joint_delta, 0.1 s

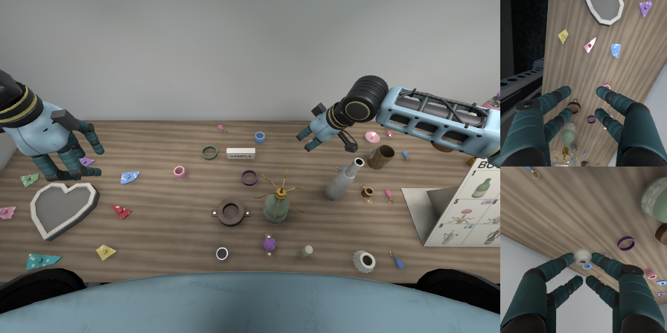R joints 74 56 -89 109 72 -60 -77, 501 -168 184, 28 24 -93, -68 73 -1, 20, tips 18 -19 131, 19 17 131, -19 11 129, -19 -9 128. L joints 85 90 -72 134 99 -99 -122, 333 318 331, 1 -1 -100, 98 22 0, 34, tips 18 25 131, 19 -25 131, -19 -25 131, -19 25 131. Torso joints 783. Base. Head 0 60. Camera 119 1 686, 50 0 -87, 0 -100 0

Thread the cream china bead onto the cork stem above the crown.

R526522528552631458286485t500506498i500491497m500500500r500500500 Lt500501500i500501500m500500500r500500500 B500500500 E500500
